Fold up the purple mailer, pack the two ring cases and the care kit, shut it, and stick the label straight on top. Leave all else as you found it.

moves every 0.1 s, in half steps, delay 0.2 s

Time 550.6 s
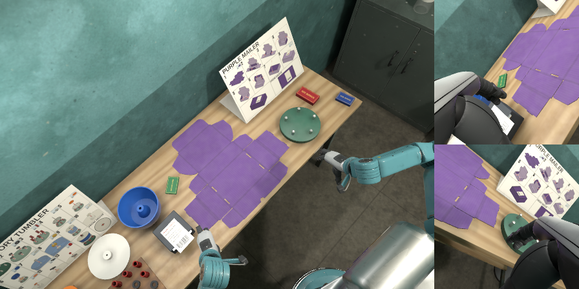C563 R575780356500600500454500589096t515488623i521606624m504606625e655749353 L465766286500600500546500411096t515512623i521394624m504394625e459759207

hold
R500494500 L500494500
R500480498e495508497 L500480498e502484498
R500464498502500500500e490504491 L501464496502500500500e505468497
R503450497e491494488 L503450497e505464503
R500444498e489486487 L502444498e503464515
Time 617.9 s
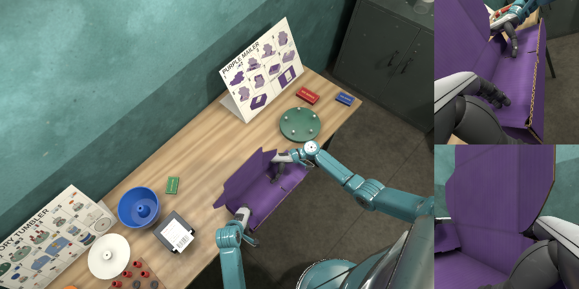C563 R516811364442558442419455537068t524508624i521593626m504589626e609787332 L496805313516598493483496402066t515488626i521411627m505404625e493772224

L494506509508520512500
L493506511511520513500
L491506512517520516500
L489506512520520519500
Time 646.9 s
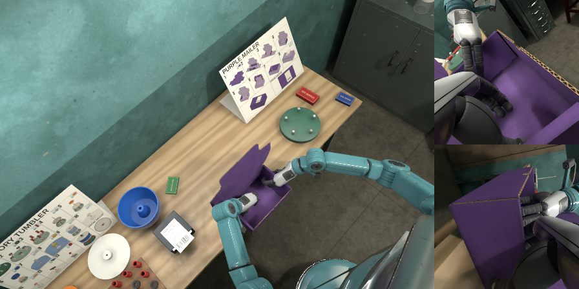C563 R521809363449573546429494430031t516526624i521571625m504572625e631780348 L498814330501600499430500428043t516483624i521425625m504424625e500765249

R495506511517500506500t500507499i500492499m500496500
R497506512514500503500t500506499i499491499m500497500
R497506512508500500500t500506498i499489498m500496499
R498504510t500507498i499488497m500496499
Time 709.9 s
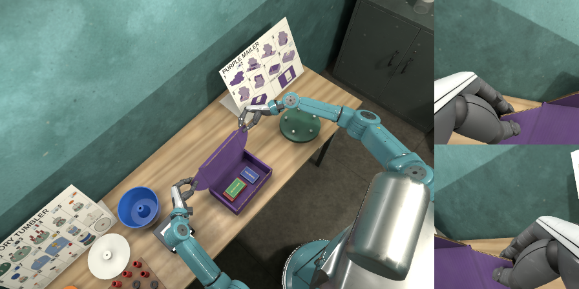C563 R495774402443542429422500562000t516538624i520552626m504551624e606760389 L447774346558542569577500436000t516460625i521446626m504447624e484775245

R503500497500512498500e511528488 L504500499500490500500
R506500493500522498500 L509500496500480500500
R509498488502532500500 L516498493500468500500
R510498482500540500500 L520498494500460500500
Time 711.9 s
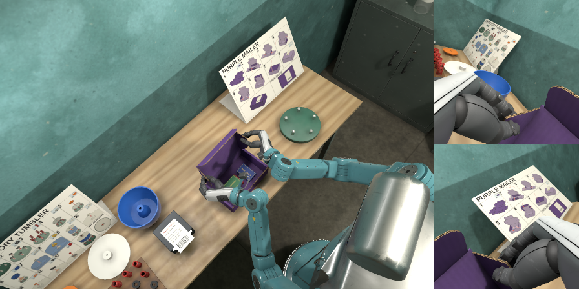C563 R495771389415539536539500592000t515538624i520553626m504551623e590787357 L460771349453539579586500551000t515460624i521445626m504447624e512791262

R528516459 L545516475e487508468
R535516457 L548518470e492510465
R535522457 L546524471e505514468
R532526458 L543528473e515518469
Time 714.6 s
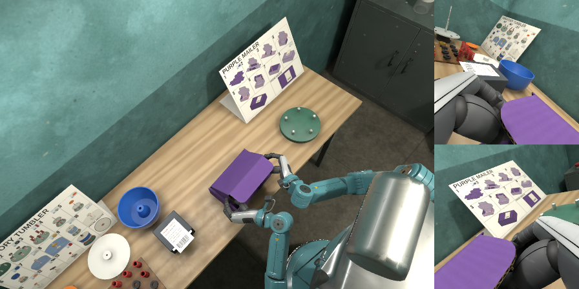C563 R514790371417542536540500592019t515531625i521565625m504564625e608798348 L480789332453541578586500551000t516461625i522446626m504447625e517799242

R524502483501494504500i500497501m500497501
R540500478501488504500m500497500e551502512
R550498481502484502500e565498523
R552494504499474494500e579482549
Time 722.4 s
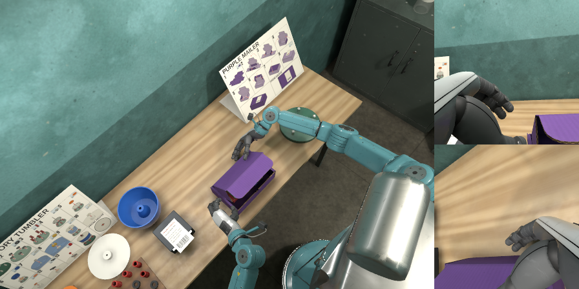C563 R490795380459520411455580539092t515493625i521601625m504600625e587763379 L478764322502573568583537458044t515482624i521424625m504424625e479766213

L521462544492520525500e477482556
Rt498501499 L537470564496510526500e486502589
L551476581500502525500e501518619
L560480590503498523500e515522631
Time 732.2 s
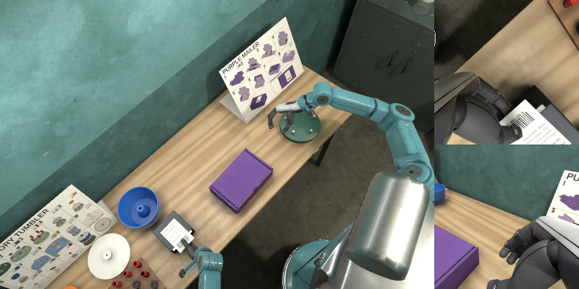C563 R530775401469582452416500554036t515522624i521572625m504572625e634754392 L436799294431534564475406523005t516464624i521444626m504443625e473745203

Lt499496500m500505500
Lt500499499m500501499
Lt500495498i499504498
Lt501490496i499506497m500501498
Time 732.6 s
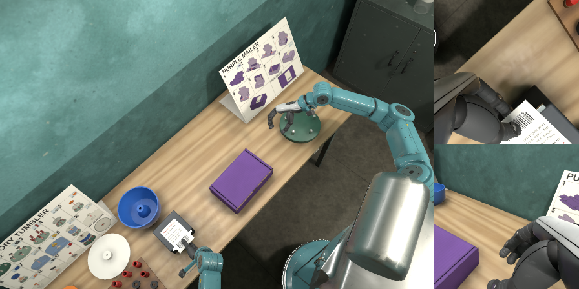C563 R530775401469582452416500554036t515522624i521572625m504572625e634754392 L436798294431534564475406523000t515461625i521448626m504448626e473745203

Lm500502499
hold
hold
R493500494506490499500i500499500m500499500 L500492500
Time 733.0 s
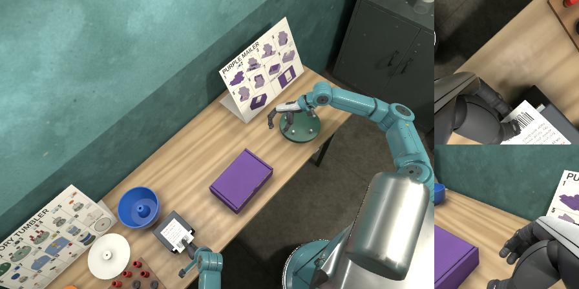C563 R530775401469582452416500554036t515522624i521572625m504572625e634754392 L436798294431534564475406523000t515460624i521449625m504448625e473745203

R484502488513480499500t500501500i500501500 L500486500
R472506479518470500500i500499500e462498504 L500480502
R465508472525460500500i500500501 L497476503
R460508468529454498500t501504500i500497500m500498500 L495476505
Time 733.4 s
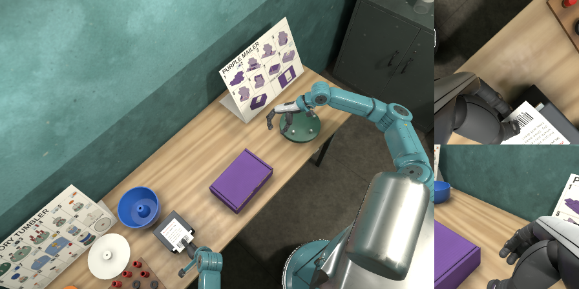C563 R528775400474585454411498546035t515522624i521572625m504572625e629755392 L436797294431534564475406523000t515460624i521449625m504447625e473744203

R457510465531450499500t500501500i500498500 L495476505
R457510464531448499500m500499500 L493470505
R458510462531448499500t500501500i500499500 L492466506
R457510464531448499500t500501500m500499500 L492466506
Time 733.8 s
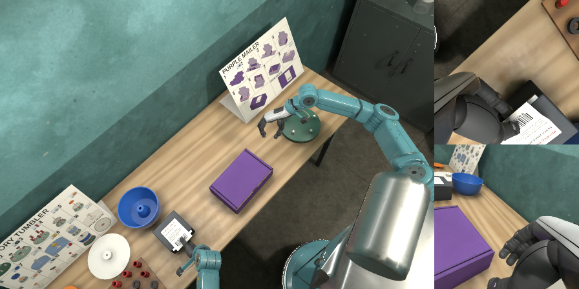C563 R520778393488593466401492512031t515524624i521570626m504570625e615755392 L435791295431534564475406523000t515460624i521449625m504447625e473742204

R457510464531450501500t500501500m500499500 L492462506m501503498
R461510464531452501500i500499500 L498458502
R464508467527456500500 L502454498
R471506475521464499500 L516454485
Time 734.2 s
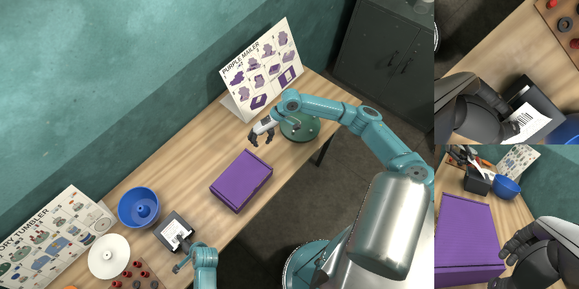C563 R512780386498599485404494474029t515525624i521569626m504569625e602753390 L433784296431534564475406523000t515460624i521449625m504448624e472740205

R479504483516476500500 L532456477
R490504490510488500500 L545462490
L554468514
L562478545
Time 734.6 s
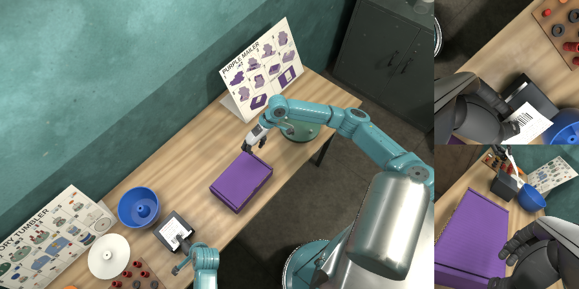C563 R506781382500600500413501452029t515525624i521569626m504569625e594751388 L439773293431534564475406523000t515460624i521449625m505448624e473737201

L567488565
L571494574
L573500574
L576504573
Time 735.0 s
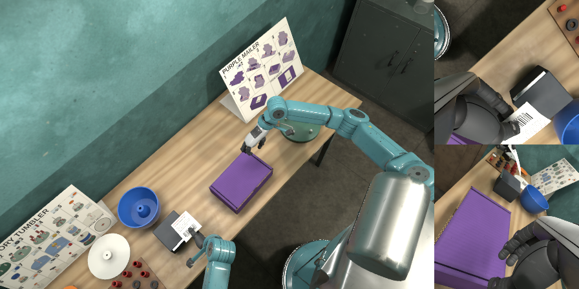C563 R506781382500600501413501451029t515525624i521569626m504569625e594751388 L453770305431534564475406523000t515460624i521449625m505448624e469739215

L576508571
L574510572
L571512574e509510605
L571512576
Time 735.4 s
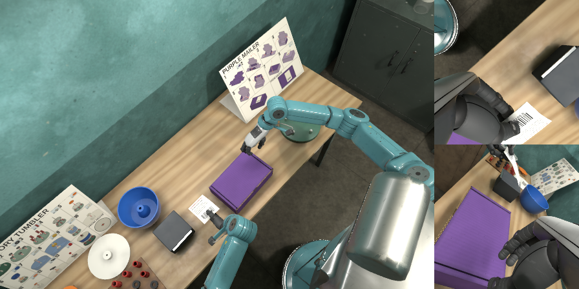C563 R506781382500600500413501452029t515525624i521569626m504569625e594751388 L467771318431534564475406523000t515460624i521449625m505448624e468743236

L569512575
L569514575
L569514575
L566514570
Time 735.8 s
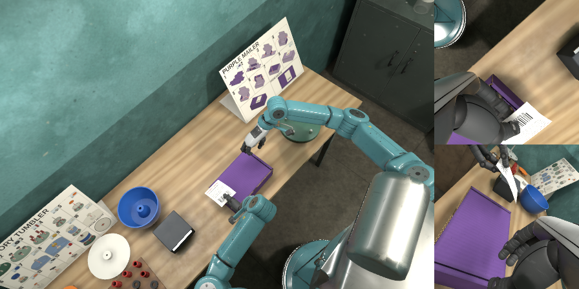C563 R506781382500600500413501452029t515525624i521569626m504569625e594751388 L484774336431534563475406523000t515460624i521449625m505448624e473745258

L561512565
L550510552
L534506539
L518504521
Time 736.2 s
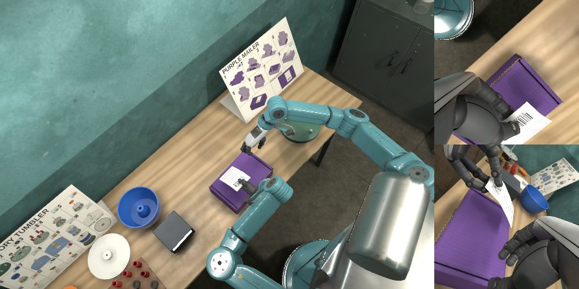C563 R506781382500600500413501452029t515525624i521569626m504569625e594751388 L496777349431534563475406523000t515460624i521449625m505448624e482746274

hold
hold
hold
L498520500502500500500
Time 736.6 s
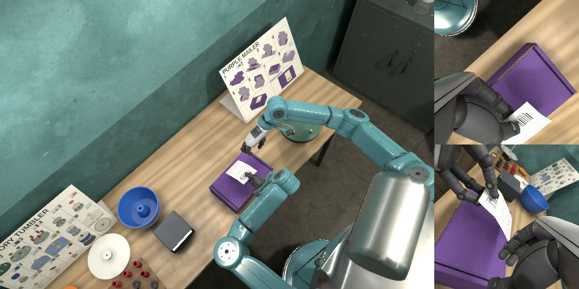C563 R506781382500600500413501452029t515525624i521569626m504569625e594751388 L499777352431534564475406523000t515460624i521449625m505448624e484747277

R498500500 L498540502504498501500
R482498490 L496554501504496501500
R464496479 L496556501502496500500
R448496468 L498542502492498490500
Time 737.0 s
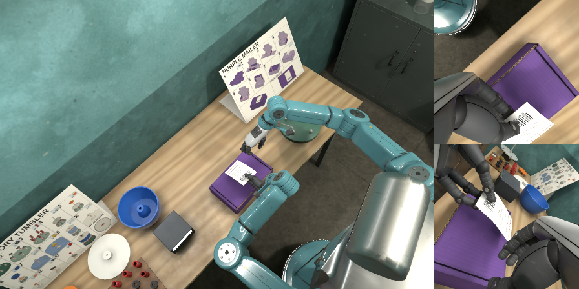C563 R505781381500600500412500452029t515525624i521569626m504569625e593751388 L498784352430533563475405521000t515460624i521449625m505448624e484750276

R437496461 L498526502480500479500
R433500460 L498516502476500472500
R437506461 L498516502476500472500
R451520464 L500510502486500482500t502492498i500504499m500503499
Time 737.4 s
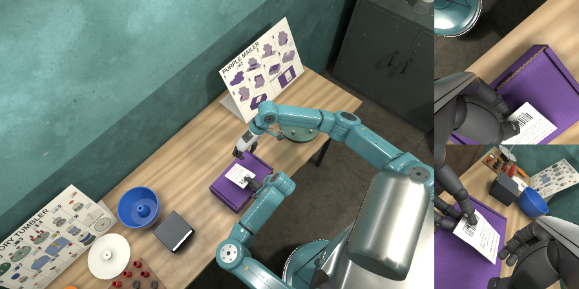C563 R493781374501600500413501452029t515525624i521569626m504569625e581749382 L498792352434547558464412531000t515460624i521449625m505448624e485752276

R466534470
R475540474
R480536479
R489522487
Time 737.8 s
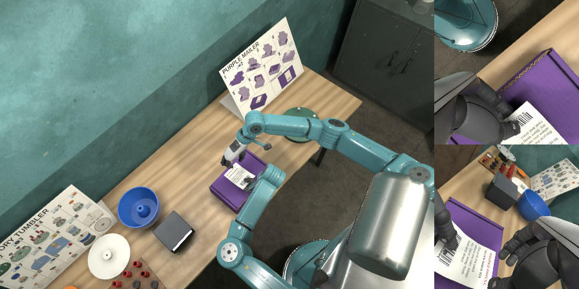C563 R485786368501600500413501452029t515525624i521569626m504569625e574750376 L498793352438556555457417536000t516459624i521448626m505448624e486752277

hold
R500500500
hold
hold
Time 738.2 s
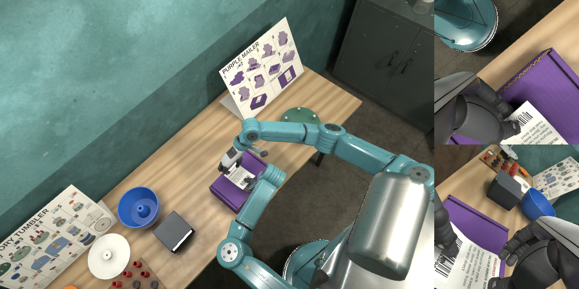C563 R483789366500600500413501452029t515525624i521569626m504569625e573752375 L498793352438556555457417536000t516459624i521448626m505448625e486752277

R500512500
R500522500e504504501
R500528500
R500528502
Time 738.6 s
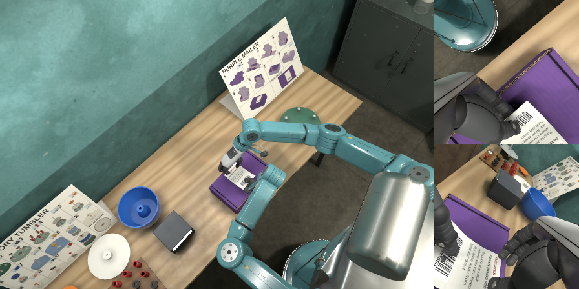C563 R483792365500600500413501452029t515525624i521569626m504569625e573752375 L498793352438556555457417536000t516459624i521448626m505448625e486752277

R500530498
R500526500
R502522500t500501500
L500502500498500500500
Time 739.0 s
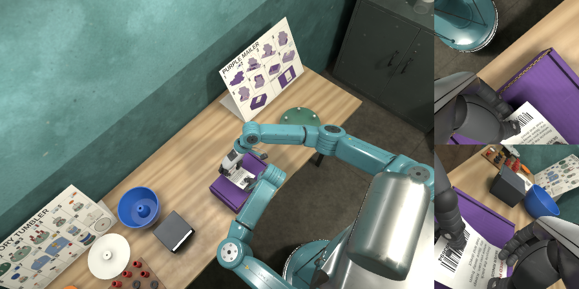C563 R483796366500600500413500452029t515524624i521568625m504568625e573754374 L498793352438556555457417536000t516460624i521448626m504448625e486752277

Rt500502500
hold
hold
Rt500503500 Lt500496499i500502499m500502499
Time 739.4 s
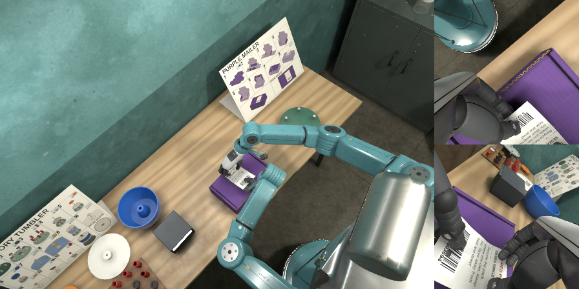C563 R483796365500600500413500452029t515524624i521568625m504568625e573754374 L498793352438556554457417537000t516460624i521448626m504448625e486752277

Lt500499500i500501500m500501500
Ri500502500 Lt500501500i500499500m500499500
Rt500503500 Lt500502500i500498500m500498500
Rm500500501 L498500500t500502500i500497500m500497500
R502522500t500504500 Lt500503500i500496500m500497500
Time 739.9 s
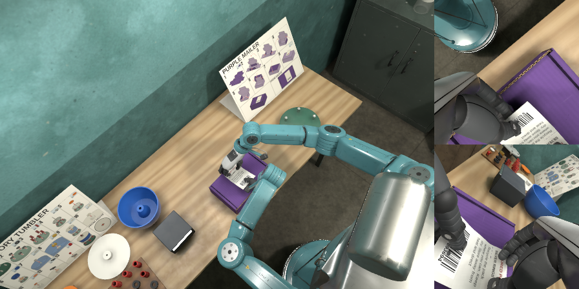C563 R483796365500600501413500452029t515524625i521568625m504568625e573754374 L498793352438556554457417537000t516461625i521448626m504447625e486752277

Lt500507500i500489500m500493500
Li500488499m500494500
Rt500504499i500501501m500501501 Lm500494500
Li500498500
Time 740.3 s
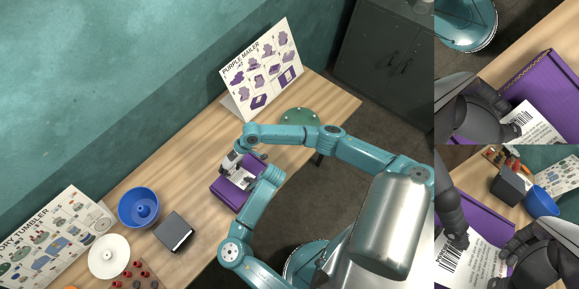C563 R483796365500600501413500451029t515524625i521569625m504568625e573754374 L498793352438556554457417536010t516466625i521440626m504441625e486752277

Li500502500m500495500
Li500504500
Rm500502501 Lm499495500
Lt499500500
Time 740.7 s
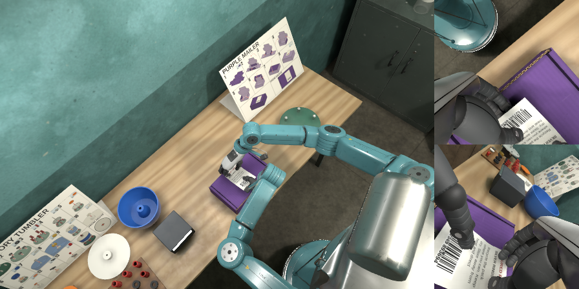C563 R483796365499600500413499451026t515526624i521568625m504567625e573754374 L498793352438556554457417536016t516469624i521436625m504439625e486752277

Rt499502500m500503502 Lm499495501
Lm500494502
hold
Ri501502500m500504501
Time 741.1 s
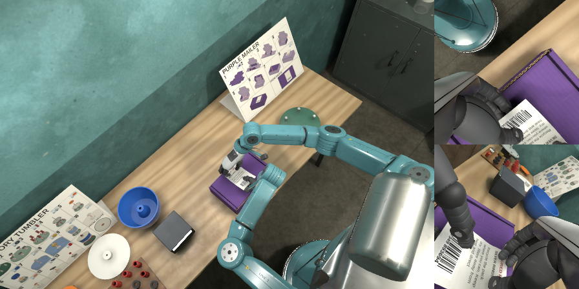C563 R483796365499600500413499452026t515526624i521568625m504567625e573754374 L498793352438556554457417536016t515469624i521438625m504438624e486752277

Rt499501499 L505504495
L515500487
Rt499500500m499504502 L521498480m500495502
L521496478
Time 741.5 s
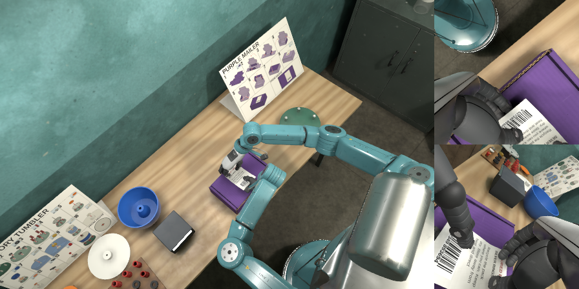C563 R483796365499600500412499452026t515527624i521569625m504568625e573754374 L499792351438556554457417536016t515469624i521438625m504437625e486752277

L518494475
Rt499499501i500501501 L514490474e490492491
L501484469m500503499e477474484
Rm500505502 L486476462m500504499e469470472
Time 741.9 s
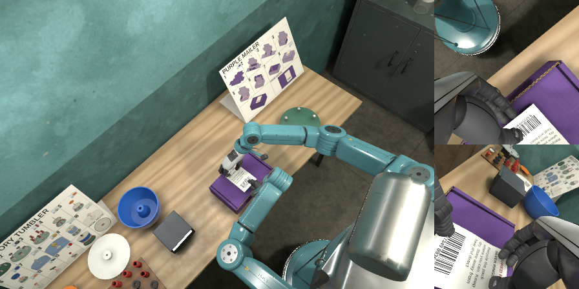C563 R483796365499600500413499452026t515527624i522568625m504568625e573754374 L504791346438556554457417536018t515469624i521438625m504433627e485752275

Rt500498500 L478474460m500504499
L479476466
L486486478
Rt500498500i499502500
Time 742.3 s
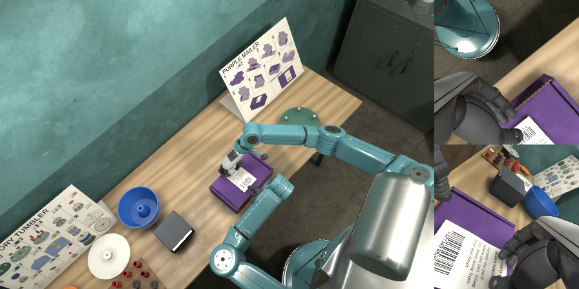C563 R483796365499600500413499452026t515526624i521568626m504568625e573754374 L501785338438556555457417536016t515469624i521438625m504437626e479747270

hold
Rm500506502
Rt500497501
hold
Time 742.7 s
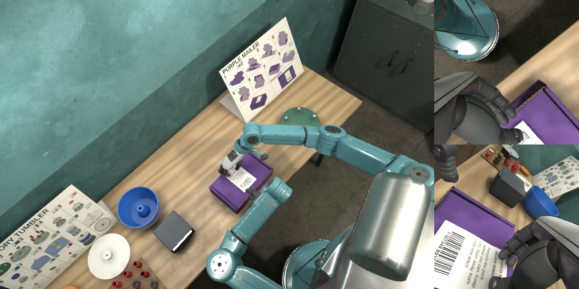C563 R483796365499600500413499452027t515526624i521568625m504568625e573754374 L500784336438556554457417537016t515469624i521438625m504437626e478747269

L498502502
L497502503
L497504503
Rt500496501
Ri500502501 L498502502
Rm500506503
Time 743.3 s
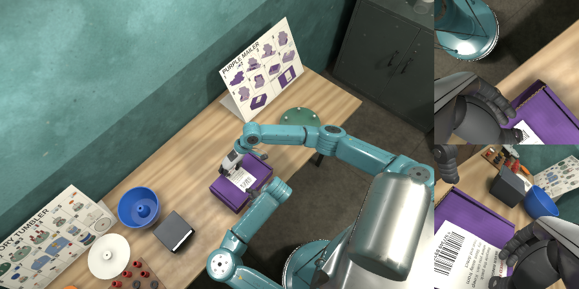C563 R483796365499600500413499452027t515527624i521568625m504568625e573754374 L500785337438556554457417537016t515469624i521438625m504437626e478747269

Rt501495501
R503518503 L494500499t500504500i500496500m500496500
R503502503 L484498488t500510500i500490500m500491500
R506490499i501502500m500507502 L472494477m500491500
R515484487t499500500i501500500 L459488464
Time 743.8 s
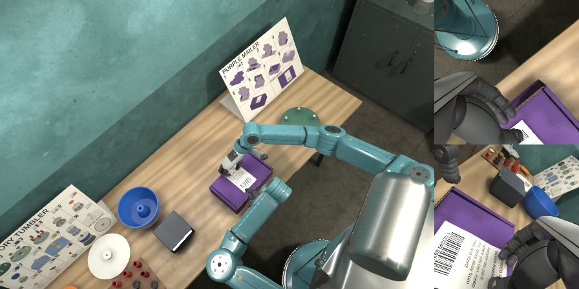C563 R483795365499600500413500452031t516523625i521569626m504569626e573754374 L499785336438556554457417537024t515473625i521434625m504433626e478747267

R524486477t499503499i500499499m500500499 L450484452
R523502479m500495498 L441482443
R516516485 L437482443
R508524494t500501500i500499500m500496499 L441482443
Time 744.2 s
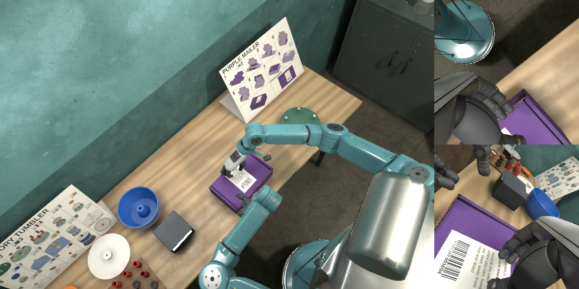C563 R487794362500600501413500452030t515525624i521569625m504571626e577755377 L487781325438556554457417536036t515478624i521428625m504428626e472745255

R503522497 L448484451
R502516498 L459488462
R502514500 L471492475
L485498486
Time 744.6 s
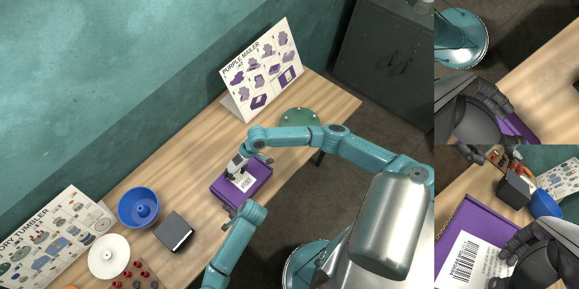C563 R488796361499600501412500452028t515525624i521568625m504568625e578757377 L477778315438556555457417536036t515478624i521428625m504428626e468742241

R502510500 L495500497
R502494500t501500500
R507482497
R518480484
